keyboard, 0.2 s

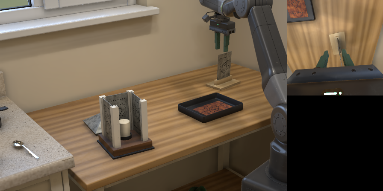R 320 526 1913, 1 100 4, -57 -3 82, 40. Base. Camera 1533, -1 36 93, 100 4 0

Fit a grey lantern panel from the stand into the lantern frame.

> d14 f3 w27 k2 q5
